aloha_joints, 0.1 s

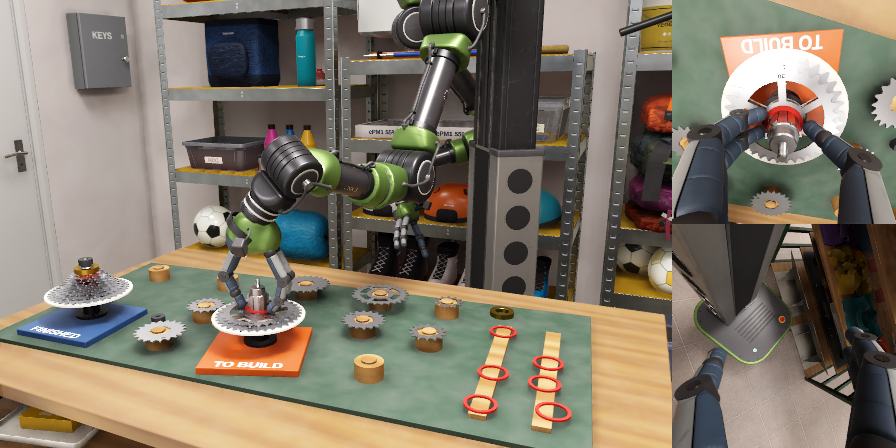R joints 2 -48 121 0 -100 -62, 92 -142 844, -4 56 -82, 63 66 42, 126, tips 0 -75 146, 12 74 147, -12 74 147. L joints 49 27 80 35 -89 118, 498 611 991, -2 1 -100, 95 -30 -2, 40, tips 0 30 146, 12 -27 146, -12 -28 147. Torso joints 728. Base. Camera 427 1541 1352, -6 -97 -24, -100 7 -2
[0.858, 0.467, 1.400, 0.617, -1.559, 2.067, 0.32, 0.000, 0.030, 0.146, 0.012, -0.027, 0.146, -0.012, -0.028, 0.147, 0.037, -0.835, 2.120, -0.004, -1.737, -1.079, 1.00, 0.000, -0.075, 0.146, 0.012, 0.074, 0.147, -0.012, 0.074, 0.147, 0.728, 0.000, 0.000, 0.000]

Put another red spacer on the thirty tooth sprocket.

[0.858, 0.467, 1.401, 0.617, -1.560, 2.068, 0.40, 0.000, 0.035, 0.146, 0.012, -0.034, 0.146, -0.012, -0.034, 0.147, 0.039, -0.835, 2.120, -0.004, -1.736, -1.081, 1.00, 0.000, -0.075, 0.146, 0.012, 0.074, 0.147, -0.012, 0.074, 0.147, 0.728, 0.000, 0.000, 0.000]
